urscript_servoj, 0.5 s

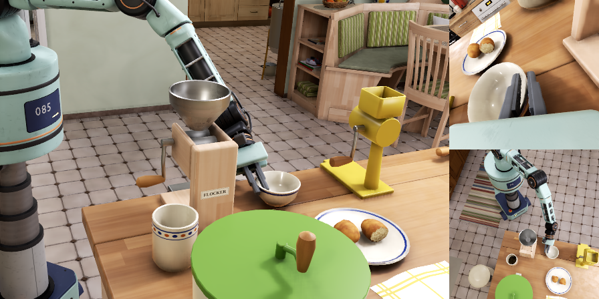R joints -10 80 -17 62 -95 34 -24, 857 -125 33, 63 -63 -44, -76 -60 -24, 10. Torso joints 298. Camera 1083 -1070 609, -29 85 -44, 93 35 6
servoj([-0.1832, 1.3932, -0.2937, 1.0867, -1.6547, 0.5937, -0.4119])
rq_move(222)
set_torso([0.298])

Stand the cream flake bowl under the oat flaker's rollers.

servoj([-0.2117, 1.2779, -0.2581, 1.2514, -1.4663, 0.7804, -0.4284])
rq_move(255)
